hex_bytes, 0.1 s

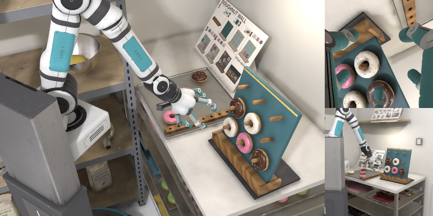R 109 981 1082, 61 76 21, 67 -65 36, 100, tips 0 -58 147, 55 -18 147, 34 47 147, -34 47 147, -55 -18 147. Base. Camera 1146, -2 66 75, 100 3 0

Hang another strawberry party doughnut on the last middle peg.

8CF7B18178C68038785E1800800800800800800800800800800800800800800800800800800
